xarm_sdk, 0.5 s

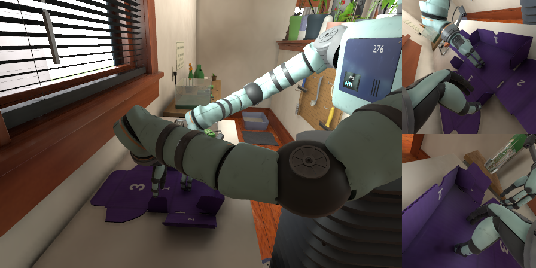R 495 -25 14, 1 1 -100, 23 97 1, 54, tips 10 6 104, 18 72 105, 3 73 105. L 566 104 81, 4 14 -99, 0 99 14, 27, tips 13 -20 105, 18 -59 105, 3 -59 105. Base. Camera 433 537 424, 6 -92 -40, -100 -8 2
right.set_servo_cartesian([494.7, -24.7, 14.4, 179.6, 0.2, 166.8])
right.set_gripper_position(568)
right.move_thumb(9.9, 6.1, 104.0)
right.move_index(17.6, 71.9, 105.1)
right.move_middle(3.2, 73.2, 104.8)
left.set_servo_cartesian([566.0, 103.7, 80.9, 171.8, 2.2, 179.8])
left.set_gripper_position(280)
left.move_thumb(12.7, -19.6, 104.7)
left.move_index(17.9, -58.7, 105.2)
left.move_middle(3.3, -58.9, 105.0)
base.move(0.0, 0.0, 0.0)

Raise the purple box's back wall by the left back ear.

right.set_servo_cartesian([491.0, -26.5, 0.9, 179.8, -0.3, 166.9])
right.set_gripper_position(537)
right.move_thumb(21.3, 8.2, 105.3)
right.move_index(17.3, 71.8, 105.3)
right.move_middle(4.3, 70.1, 106.3)
left.set_servo_cartesian([569.8, 104.9, 54.4, 171.8, 2.1, 179.8])
left.set_gripper_position(276)
left.move_thumb(12.9, -19.8, 104.9)
left.move_index(18.3, -59.1, 105.4)
left.move_middle(3.3, -58.4, 105.5)
base.move(-0.2, 0.0, 0.0)
